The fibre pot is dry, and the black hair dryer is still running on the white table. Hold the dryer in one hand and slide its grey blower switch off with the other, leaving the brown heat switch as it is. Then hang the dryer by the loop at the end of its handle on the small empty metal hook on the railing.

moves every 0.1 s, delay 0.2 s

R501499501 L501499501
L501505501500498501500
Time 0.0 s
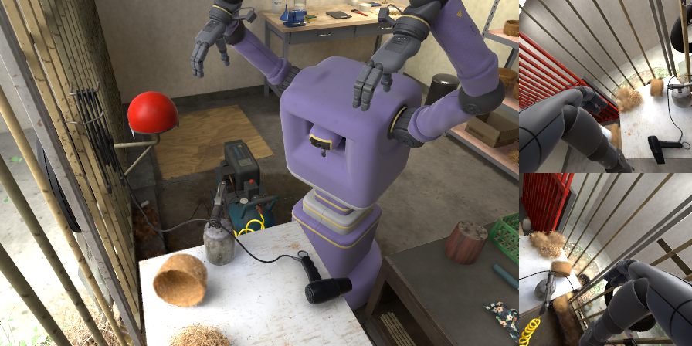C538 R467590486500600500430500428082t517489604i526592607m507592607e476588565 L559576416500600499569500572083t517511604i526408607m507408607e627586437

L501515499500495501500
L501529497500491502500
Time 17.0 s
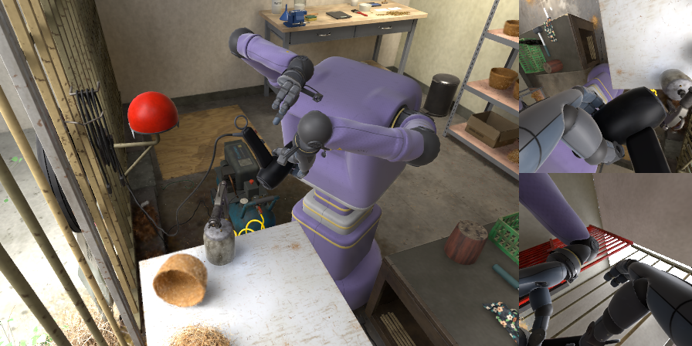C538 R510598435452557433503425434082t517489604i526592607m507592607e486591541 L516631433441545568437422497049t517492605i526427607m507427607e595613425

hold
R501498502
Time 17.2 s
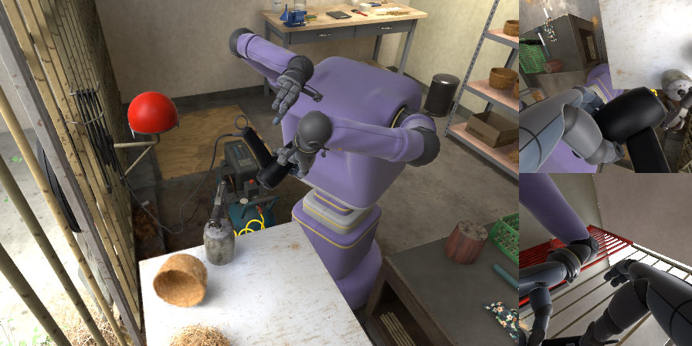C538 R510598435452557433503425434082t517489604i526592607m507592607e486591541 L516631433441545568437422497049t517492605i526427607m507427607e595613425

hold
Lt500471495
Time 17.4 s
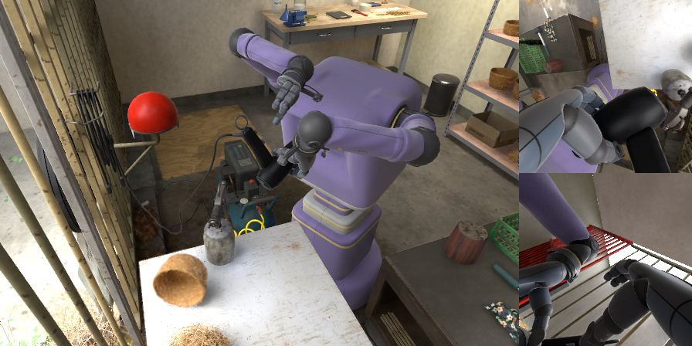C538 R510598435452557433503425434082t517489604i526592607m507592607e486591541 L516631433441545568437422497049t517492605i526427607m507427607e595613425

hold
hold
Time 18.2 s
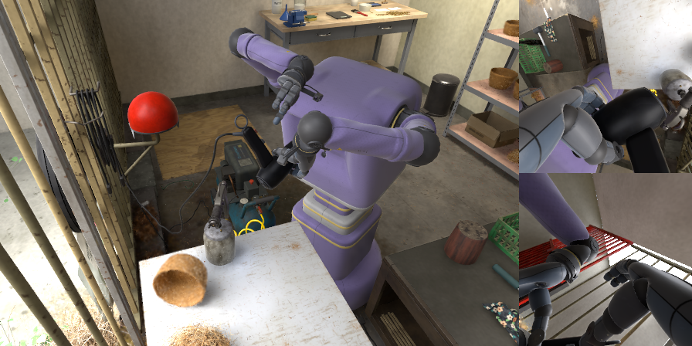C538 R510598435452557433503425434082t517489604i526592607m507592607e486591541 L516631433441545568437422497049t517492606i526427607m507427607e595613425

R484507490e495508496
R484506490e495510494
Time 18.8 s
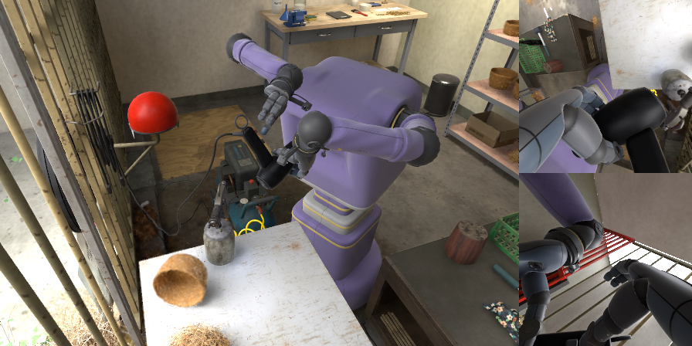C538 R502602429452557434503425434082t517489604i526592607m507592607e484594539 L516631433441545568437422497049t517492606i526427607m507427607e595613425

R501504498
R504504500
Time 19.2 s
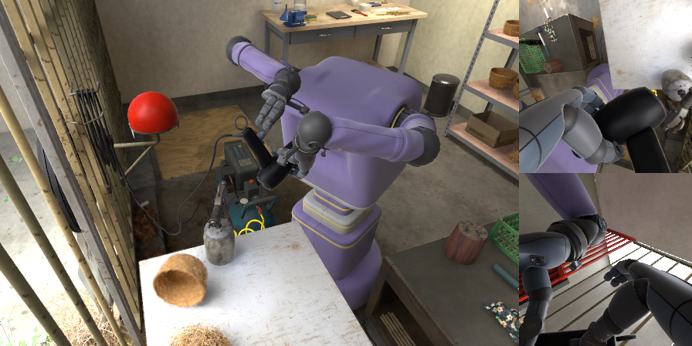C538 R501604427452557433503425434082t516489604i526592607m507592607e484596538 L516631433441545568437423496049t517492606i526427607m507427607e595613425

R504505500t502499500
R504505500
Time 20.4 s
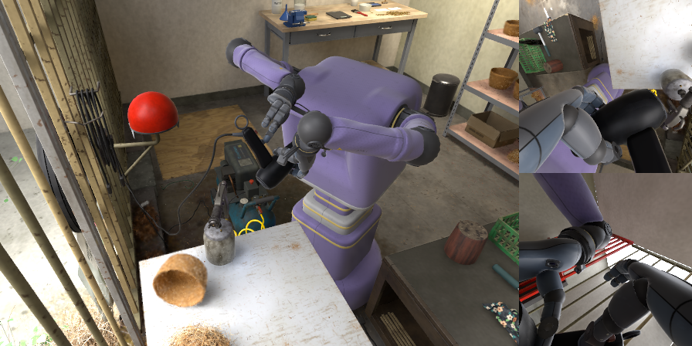C538 R504606428449552431506422437082t518488604i526592607m507592607e484597537 L516631433442545568437423496048t514491605i526427607m507428607e595613425

R496495502493500505500t499500500
R495498499496500503500
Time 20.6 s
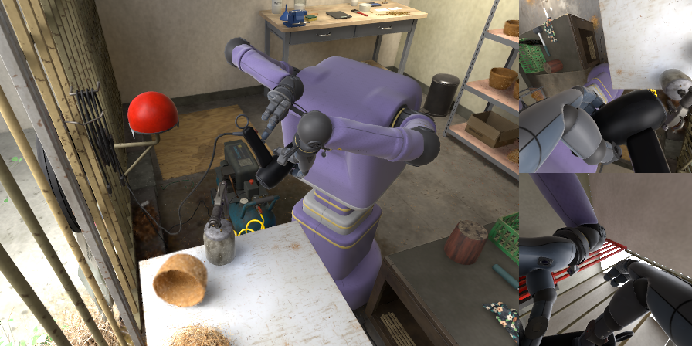C538 R503603429447544427511418443082t518489604i526592607m507592607e483597538 L516631433441545568437422497048t514491605i526427607m507428607e595613425

R495501497
R497502498
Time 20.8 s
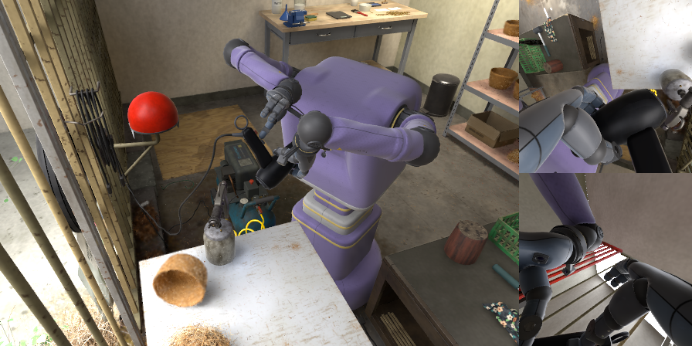C538 R502603429446539426513416447082t517489604i526592607m507592607e482598538 L516631433441545568437422497048t515491605i526427607m507428607e595613425

R501503500
R504504500
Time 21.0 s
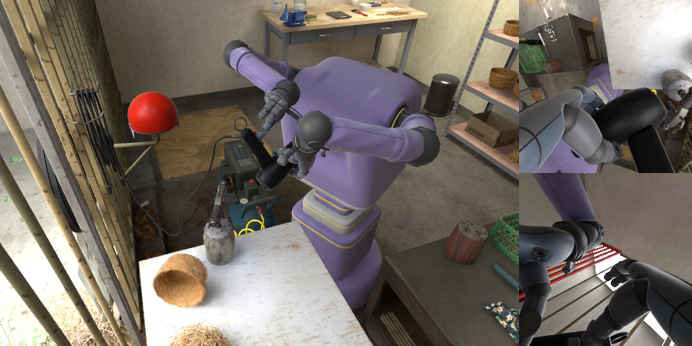C538 R501603428446538425514416447082t517489604i526592607m507592607e481599538 L516631433441545568437423496048t516491605i526427607m507427607e595613425

R506505500
R506506500
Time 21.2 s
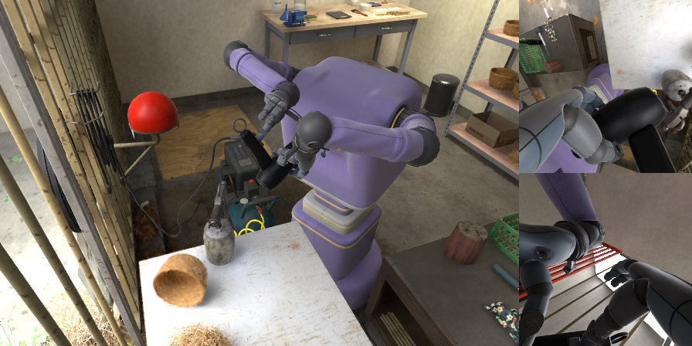C538 R501604428445538425514416447082t516490604i526592607m507592607e481600537 L516631433442545568437423496048t517491606i526427607m507427607e595613425

R506505500
R506505500
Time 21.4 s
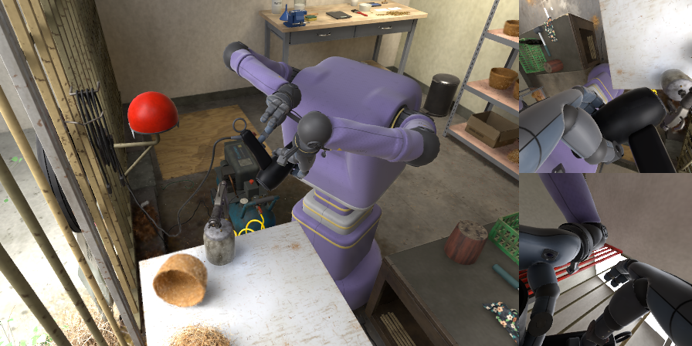C538 R503605427445538425514416447082t516490604i526592607m507592607e481600536 L516631433442545568437423496048t517491606i526427607m507427607e595613425

R505504501
Rt503498499
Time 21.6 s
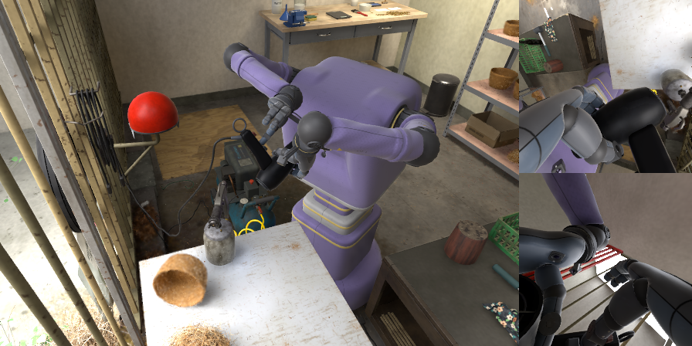C538 R504607427446538425514416447082t515490604i526592607m507592607e482601535 L516631433442545568437423496048t517491606i526427607m507427607e595613425

R502501501
Rt506496498
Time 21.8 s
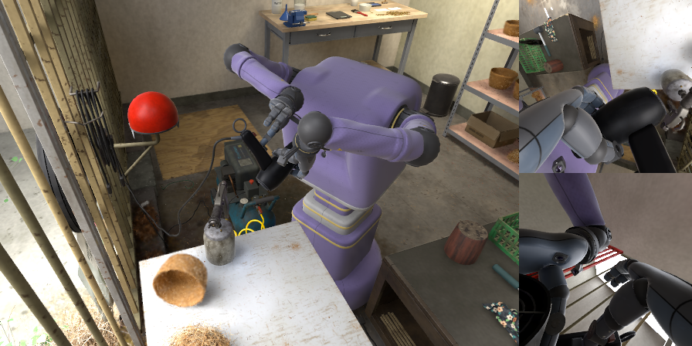C538 R504607427445538425514416447082t514491604i526592607m507592607e482601535 L516631433442545568437423496048t517491606i526427607m507427607e595613425

Rt506495498
R502500502t505506500i500494500m500494500
R507497507500500500500t503513501i500488500m500488500e503495501
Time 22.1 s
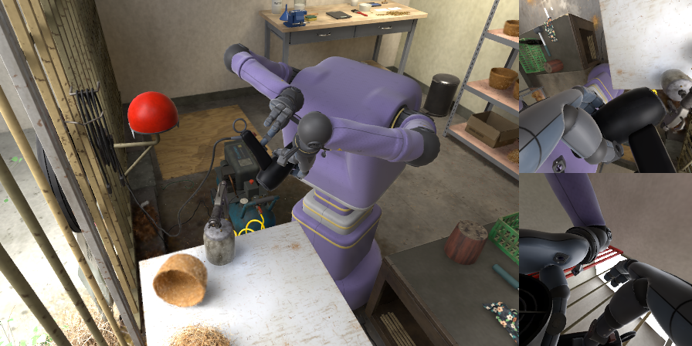C538 R504607427445538425514416447082t514491604i526592607m507592607e482601535 L516631433442545568437423496048t517491606i526427607m507427607e595613425

R511494512502500501500t503513502i500488500m500488500
R508494514505499504500i500488500m500488500
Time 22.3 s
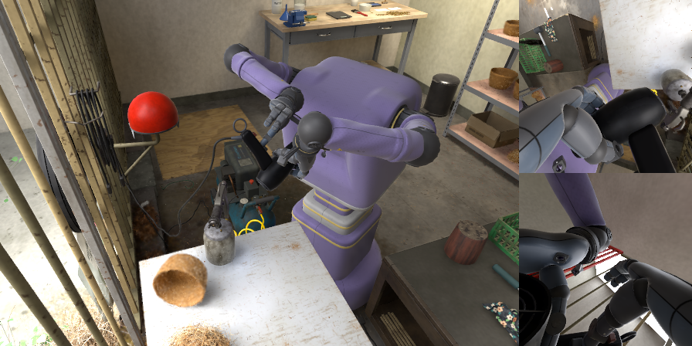C538 R504607427445538425514416447082t514492604i526591607m507591607e482601535 L516631433442545568437423496048t517491606i526427607m507427607e595613425

R502499514509498507500t500511500i500486500m500486500
R498502513512498509500t499501498i500495500m500495500
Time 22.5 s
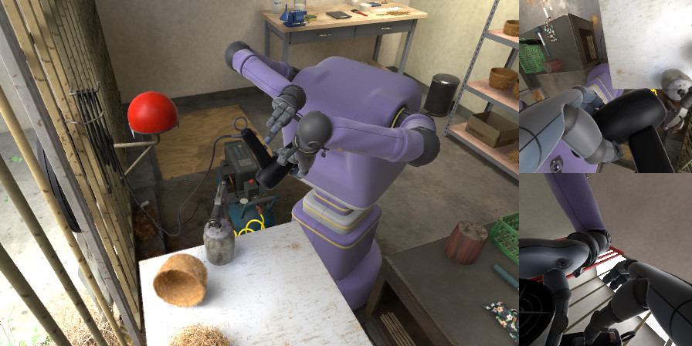C538 R507607429445539426515417446065t517501606i526582607m507582607e483599536 L516630433441544568437422496048t516491605i526427607m507427607e595613425

R498503512513498510500
R498504512513497510500e503486514
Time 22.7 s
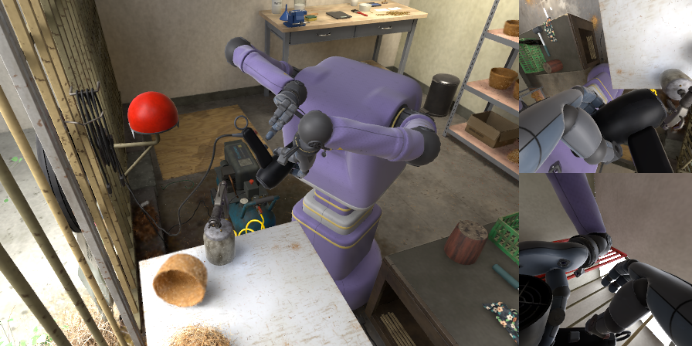C538 R507607432444541428520422441052t517507607i526575607m507575607e483596539 L516630433441544568437422497048t515491605i526427607m507427607e595613425

R498504512513497510500
R498503511512498510500i500501500m500501500
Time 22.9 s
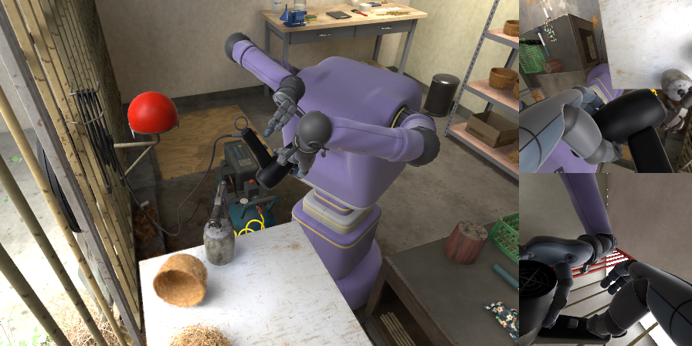C538 R507608434442543431526430434049t517507606i526573607m507573607e483594542 L516631433441545568437422497048t515491605i526427607m507427607e595613425

R499503510511498509500
R499503508509498506500
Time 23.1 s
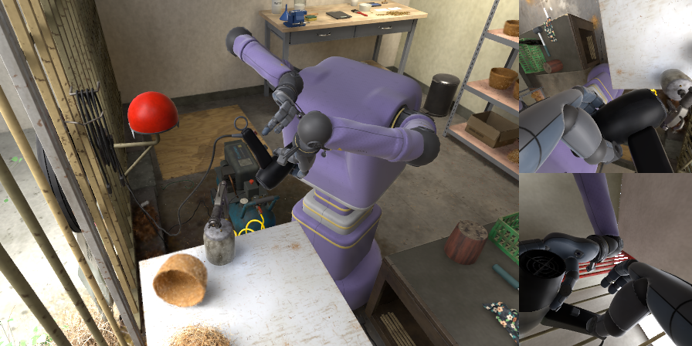C538 R506609436440545434533439428052t517506606i526574607m507574607e484590545 L516631433441545568437422497048t515491605i526427607m507427607e595613425

R499501506506499504500 Lt503473495
hold
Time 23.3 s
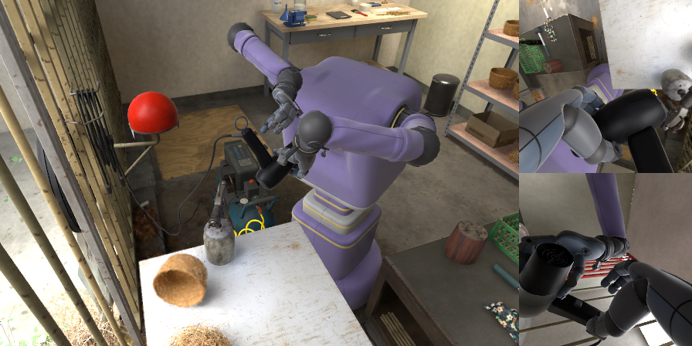C538 R506610438438547437538447424052t517506606i526574607m507574607e485588548 L516631433441545568437422497048t515491605i526427607m507427607e595613425

hold
hold
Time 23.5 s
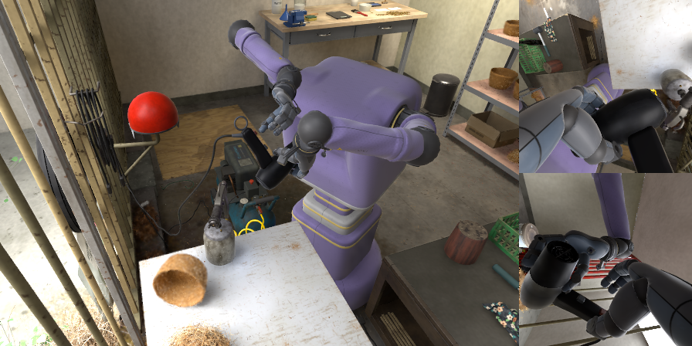C538 R505611439437548438541452422052t517506606i526574607m507574607e485586549 L516631433441545568437422497048t515491605i526427607m507427607e595613425

hold
R498502497503501501500t500505500i500495500m500495500e500504493
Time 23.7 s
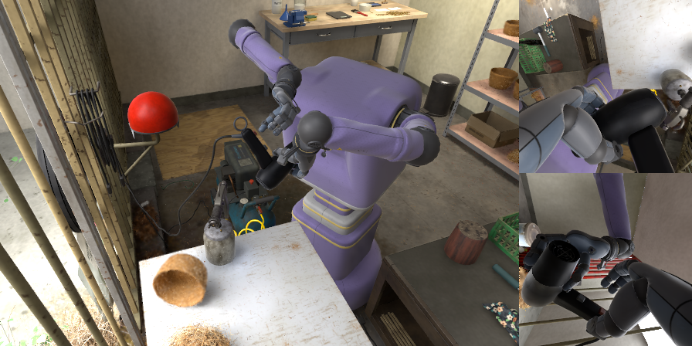C538 R505611440437548439541453422052t517506606i526574607m507574607e486586549 L516631433441545568437422497048t516491605i526427607m507427607e595613425

R494505491505502501500t500507500m500498500e499508488
R491507487506502500500t500504500m500496500e499509487
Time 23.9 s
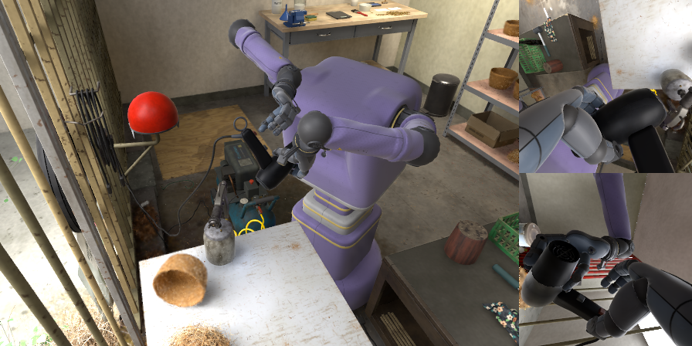C538 R505611439437548439541453421052t517506606i526574607m507574607e486586549 L516631433441545568437422497048t516491605i526427607m507427607e595613425

R489509487505502500500t501509499i500493499m500496499
R488508490t500499500i500499500m500499500
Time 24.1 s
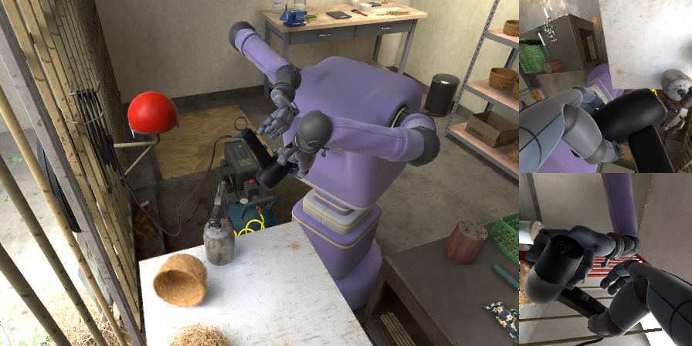C538 R503613437436550442540457419044t517511606i526571607m507571607e486587547 L516631433441545568437422497048t516491605i526427607m507427607e595613425

R490507492t500499500
R494503496
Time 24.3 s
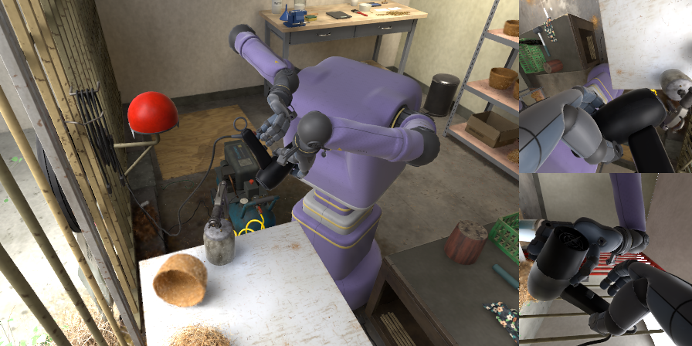C538 R501615434435552445538460417038t517514605i526568606m507568606e486589544 L516631433441545568437422497048t516491605i526427607m507427607e595613425

hold
hold
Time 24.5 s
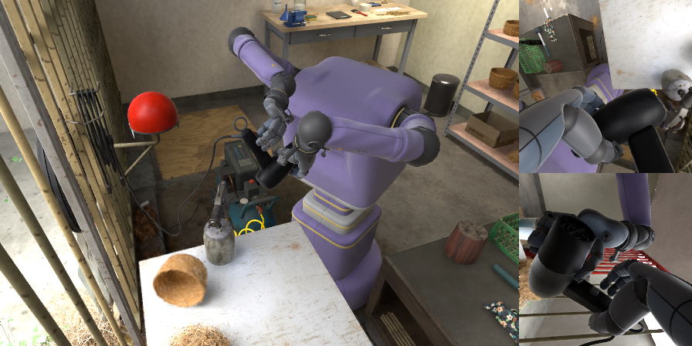C538 R498617432435552445538460417041t517512606i526569607m507569607e485590543 L516631433441545568437422497048t516491605i526427607m507427607e595613425

Rt500505500i500495500m500495500
hold
Ri500495500m500495500
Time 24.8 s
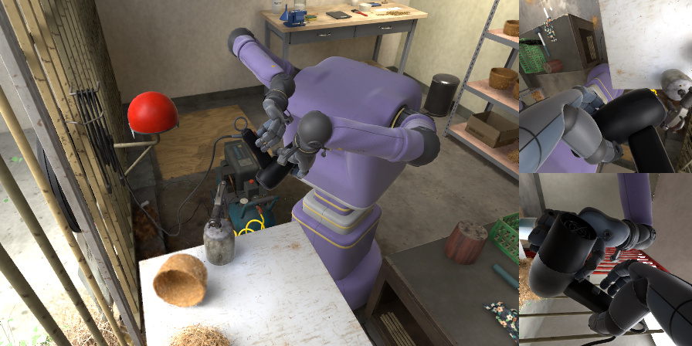C538 R498617432435552445538460417042t517512606i526569607m507569607e485591542 L516631433441545568437422497048t516491605i526427607m507427607e595613425

Rt500504500i500495500m500495500
Rt500504500i500495500m500495500
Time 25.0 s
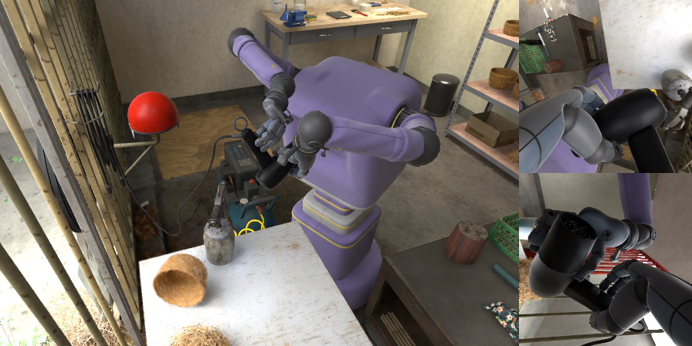C538 R498617432435552445538460417034t517515606i526565607m507565607e485591542 L516631433441545568437422497048t516491605i526427607m507427607e595613425

Ri500495500m500495500
Rt500504500i500495500m500495500
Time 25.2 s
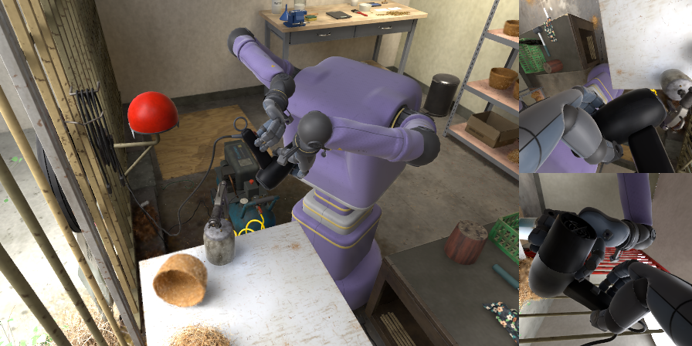C538 R498617432435552445538460417030t517517606i526562607m507562607e485591542 L516631433441545568437422497048t516491605i526427607m507427607e595613425

Rt499500500i500499500m500499500
Rt501510498i500493498m500496499
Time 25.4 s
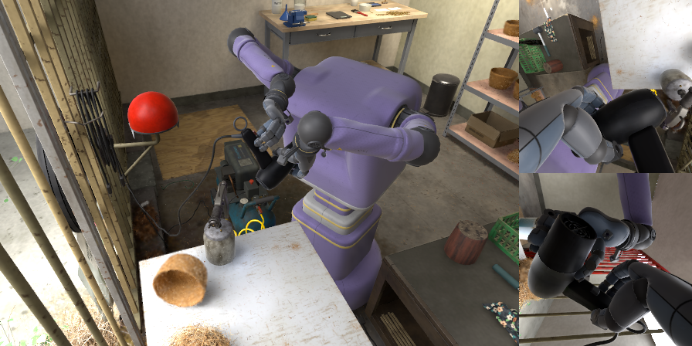C538 R498617432435552445538460417026t517518606i526560607m507560607e485591542 L516631433442545568437422497048t516491605i526427607m507427607e595613425

Rt502521494i500486494m500493497
Rt503528490i500481492m500490496
hold
Rt502528490i500480492m500489496 Lt504473495
hold
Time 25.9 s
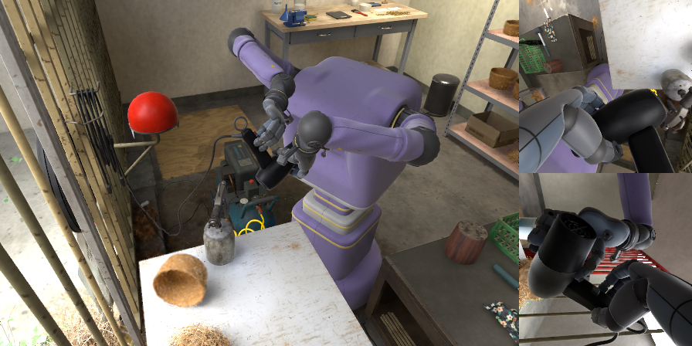C538 R498617432435552445538460417022t517521605i526559606m507559606e485591542 L516631433442545568437422497048t516491605i526427607m507427607e595613425

hold
L500499501500500500500t502479497i500517497m500510499
Lt501493500i500506500m500503500
Lt500501500i500499500m500499500
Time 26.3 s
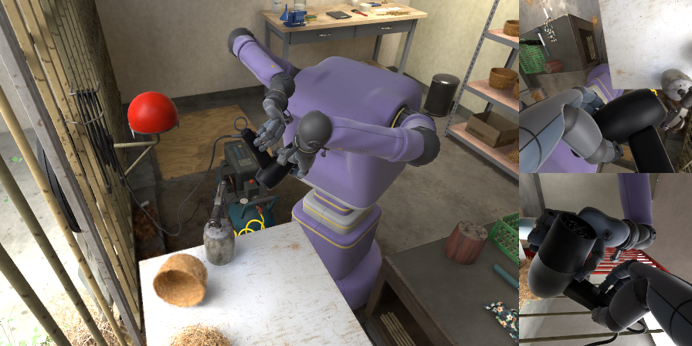C538 R498617432435552445538460417022t517521605i526559606m507559606e485591542 L516631433442545568437422497048t516491606i526427607m507427607e595613425

Lt500503500i500497500m500497500
R501498502 Lt500505500i500495500m500495500
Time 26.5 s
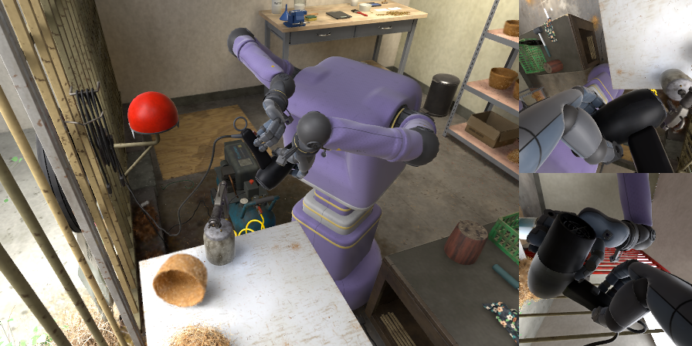C538 R498617432435552445538460417022t517521605i526559606m507559606e485591542 L516631433442545568437423497050t516492606i526426607m507426607e595613425

L501498502t501512500i500490500m500494500
Lt501508500i500491500
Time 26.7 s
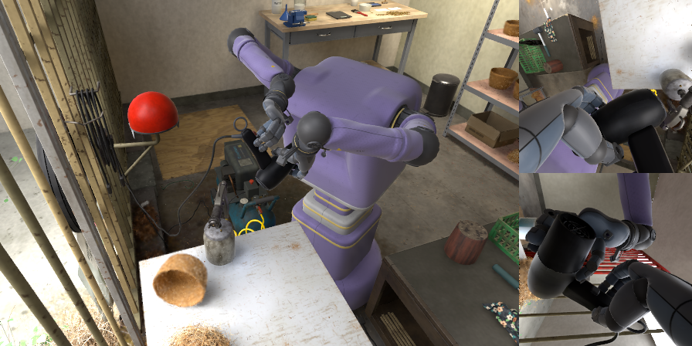C538 R498617432435552445538460417022t517521605i526559606m507559606e485591542 L516631433442545568437422497054t516493606i526424607m507424607e595613425

Li500495500
R501497502500500500500 Lt500499500i500500499
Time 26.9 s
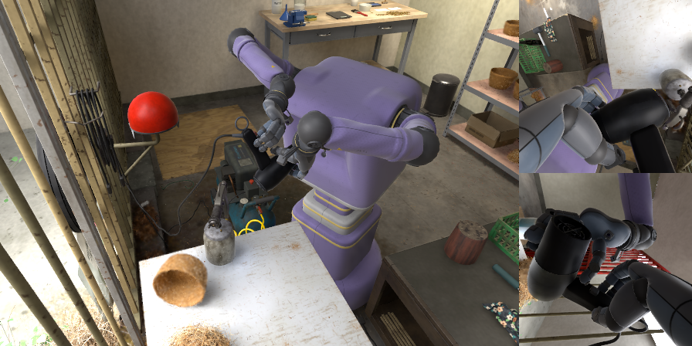C538 R498617432435552445538460417022t517520605i526558606m507558606e485591542 L516630433442544568437422497065t516500606i526419607m507419607e595613425

Lt500499500
Li500501500
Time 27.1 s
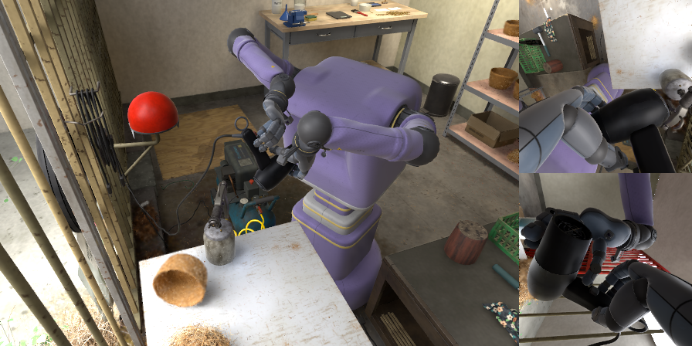C538 R498617432435552445538460417022t517520605i526558606m507558606e485591542 L516630433441544568437422497069t517502606i526417607m507417607e595613425

hold
hold
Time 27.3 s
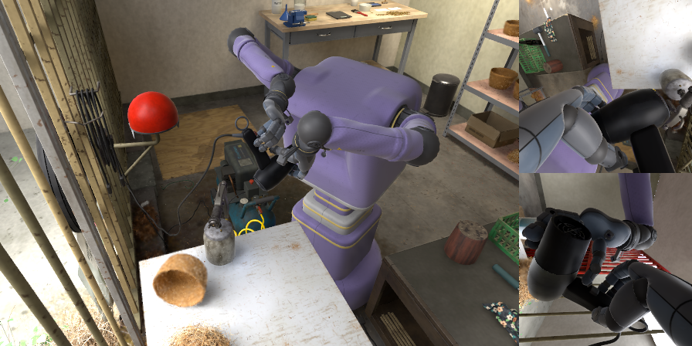C538 R498617432435552445538461417022t517520605i526558606m507558606e485591542 L516630433442545568437422497067t517501606i526418607m507418607e595613425

L505495496t500509499i500491500m500491500
L510492491t500510499i500490500m500490500
